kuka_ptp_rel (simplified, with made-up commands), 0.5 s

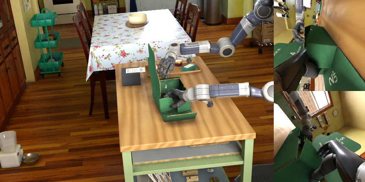R joints 19 45 -29 48 98 -68 -108, 644 -60 112, 44 55 -71, -1 79 61, 66, tips 16 -13 123, 21 68 125, 4 69 125, -13 69 121, -29 75 110. L joints 39 38 -56 62 87 -45 -114, 641 136 27, 68 -13 -72, -6 97 -23, 0, tips 20 -56 115, 23 -65 125, 4 -70 125, -12 -71 122, -28 -73 109. Torso joints 666. Base. Camera 778 1797 866, 1 -91 -40, -100 2 -7

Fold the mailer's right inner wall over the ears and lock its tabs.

R: PTP_REL {A1 0.08, A2 3.35, A3 -13.32, A4 7.58, A5 -19.85, A6 5.35, A7 8.72}
R: GRIP(64.5)
R: SET_index({index_x -0.7, index_y 2.7, index_z 1.8})
R: SET_little({little_x 1.0, little_y -2.6, little_z -1.0})
L: PTP_REL {A1 -0.04, A2 -0.03, A3 0.02, A4 -0.09, A5 0.06, A6 0.02, A7 -0.13}
